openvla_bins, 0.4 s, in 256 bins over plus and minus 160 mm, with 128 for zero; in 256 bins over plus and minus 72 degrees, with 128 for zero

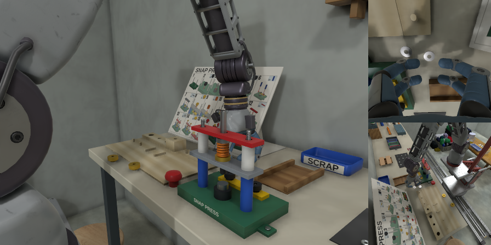R 142 112 674, 8 99 14, 81 -15 57, 33, tips 19 -25 130, 18 24 130, -18 24 129, -18 -24 130. Camera 1104, -2 -97 -22

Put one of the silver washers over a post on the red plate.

128 140 131 128 128 128 68 128 125 129 128 133 131 128 133 131 128 123 131
